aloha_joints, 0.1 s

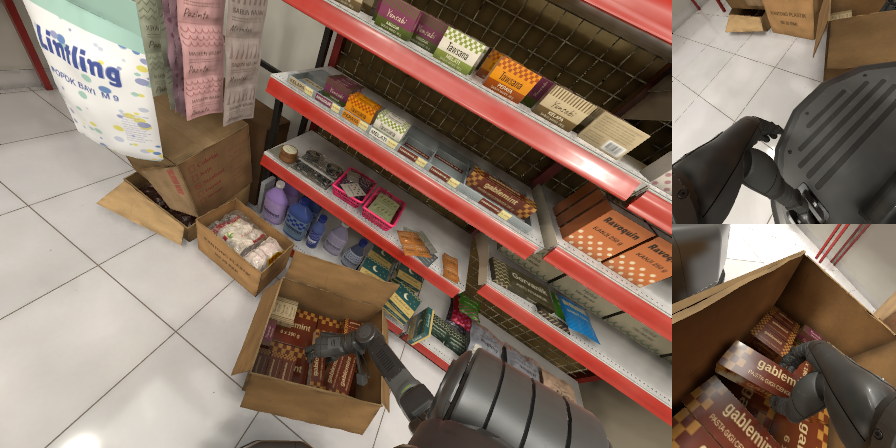R joints 2 20 22 65 78 -55 -102, 254 -403 174, -8 2 -100, 76 64 -5, 38, tips 15 22 124, 24 75 125, 7 75 125, -9 41 57, -21 41 52. L joints -26 14 -14 121 10 -47 2, 170 131 305, -35 -13 -93, -91 28 31, 96, tips 15 12 123, 21 -106 124, 4 -106 125, -13 -107 122, -28 -104 102. Torso joints 27. Base. Head -48 29. Camera 285 -69 1050, 30 -65 -70, -66 -67 34
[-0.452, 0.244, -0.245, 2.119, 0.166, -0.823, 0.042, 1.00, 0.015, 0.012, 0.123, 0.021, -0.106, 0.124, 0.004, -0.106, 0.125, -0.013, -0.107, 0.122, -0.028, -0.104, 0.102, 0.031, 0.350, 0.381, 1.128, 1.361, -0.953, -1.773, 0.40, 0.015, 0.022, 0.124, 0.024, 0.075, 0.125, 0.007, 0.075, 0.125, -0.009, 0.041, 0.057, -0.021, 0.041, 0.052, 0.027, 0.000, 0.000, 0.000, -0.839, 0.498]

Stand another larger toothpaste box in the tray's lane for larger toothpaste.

[-0.452, 0.244, -0.245, 2.118, 0.166, -0.823, 0.042, 1.00, 0.015, 0.012, 0.123, 0.021, -0.106, 0.124, 0.004, -0.106, 0.125, -0.013, -0.107, 0.122, -0.028, -0.104, 0.102, -0.002, 0.354, 0.387, 1.194, 1.354, -0.964, -1.728, 0.24, 0.019, 0.060, 0.109, 0.022, 0.053, 0.120, 0.006, 0.054, 0.118, -0.010, 0.042, 0.057, -0.021, 0.041, 0.051, 0.027, 0.000, 0.000, 0.000, -0.839, 0.498]
